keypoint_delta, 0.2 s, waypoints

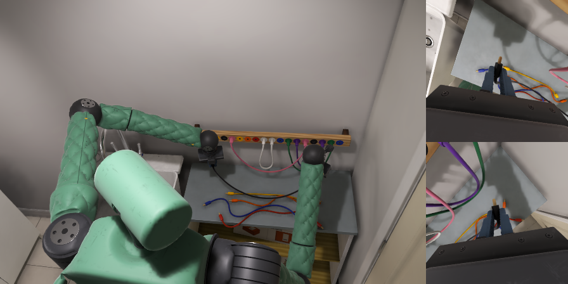R 323 1292 955, 22 94 27, 77 0 -63, 14. L -141 1318 1069, -2 98 18, 100 0 9, 14. Camera 1534, -8 73 67, 99 11 0

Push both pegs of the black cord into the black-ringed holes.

R504477532497500497479500520 L521469509490499498517499503
